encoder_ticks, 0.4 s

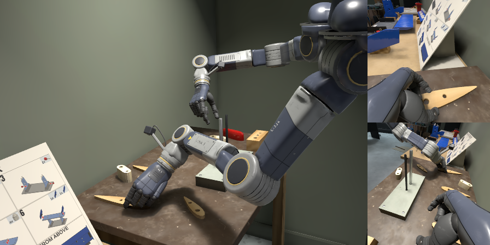R joints 61 78 -91 64 123 -91 -61, 445 -301 132, -41 15 -90, 34 94 0, 38, tips 15 10 124, 15 83 126, 7 43 74, -10 40 66, -21 39 60. L joints 11 42 -69 67 -12 -88 145, 616 126 15, 60 -9 -80, -15 -99 0, 20, tips 15 -21 124, 16 -69 125, 6 -43 69, -9 -40 62, -20 -38 54. Torso joints 582. Base. Camera 242 918 509, 24 -92 -30, -97 -23 -6
2746,2936,1016,2774,3449,1017,1359,38,15,10,124,15,83,126,7,43,74,-10,40,66,-21,39,60,2176,2529,1265,2810,1914,1045,3699,20,15,-21,124,16,-69,125,6,-43,69,-9,-40,62,-20,-38,54,582,0,0,2048

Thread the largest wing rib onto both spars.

2747,2937,1016,2776,3449,1017,1360,38,15,10,124,15,83,126,7,43,74,-10,40,65,-21,38,59,2264,2539,1213,3025,1941,987,3569,5,16,-36,121,17,-54,122,6,-43,70,-10,-40,62,-20,-38,54,582,0,0,2048
